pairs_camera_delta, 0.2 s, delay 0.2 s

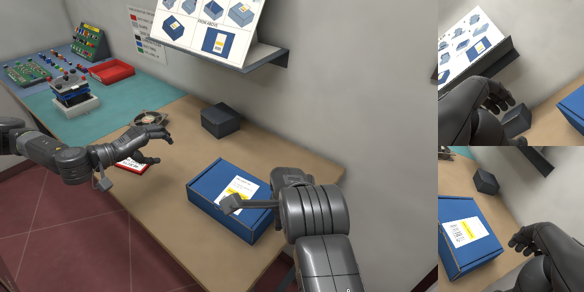R 119 120 551, 5 62 79, 10 -79 61, 70, tips 15 4 124, 21 89 125, 4 89 126, -13 89 122, -28 91 108. L -159 12 759, 58 24 78, -52 84 13, 50, tips 15 -14 124, 21 -79 125, 4 -79 125, -12 -80 121, -28 -82 109. Base. Camera 643, -3 -77 -64

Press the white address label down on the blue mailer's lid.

done
